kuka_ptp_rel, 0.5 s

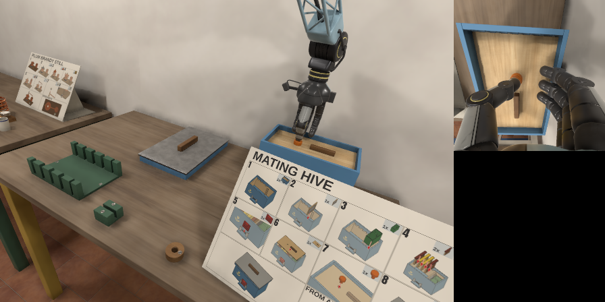R joints 61 89 28 43 -36 53 -14, 623 -679 197, 1 0 -100, 92 -39 1, 36, tips 0 -30 175, 30 28 178, 0 29 178, -30 28 178. Torso joints 892. Base. Camera -165 -458 514, 87 3 -49, 10 -99 11

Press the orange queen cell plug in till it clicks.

PTP_REL {A1 0.31, A2 -0.95, A3 -0.26, A4 1.44, A5 0.18, A6 -0.44, A7 0.26}
GRIP(36.5)
